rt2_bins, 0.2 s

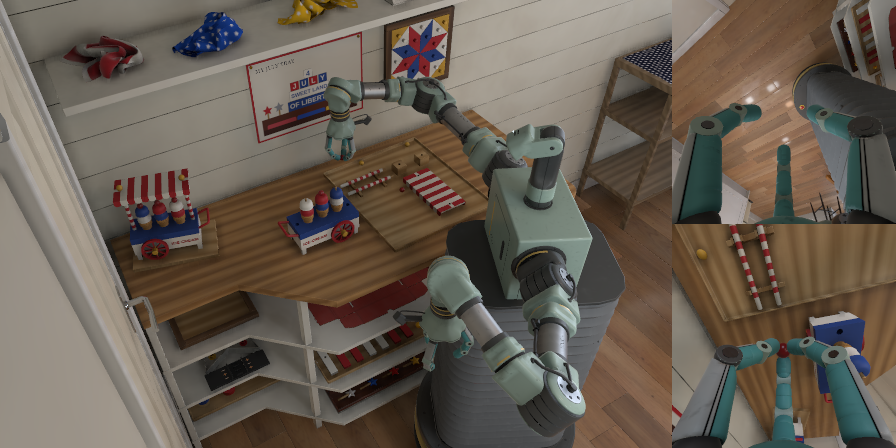R 493 -496 202, -1 -1 -100, 25 97 -1, 12, tips 0 -14 146, 11 6 146, -13 7 145. L 304 336 278, 0 0 -100, 42 -91 0, 60, tips 0 38 147, 33 -18 146, -33 -19 147. Base. Camera 496 1109 1395, 1 -73 -68, -100 2 -4

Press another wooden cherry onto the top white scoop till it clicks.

0 147 158 135 130 127 136 255 128 128 128 128 128 128 128 128 128 128 128 128 128 128 128 148 128 128 128 128 128 128 128 128 128 128 128 128
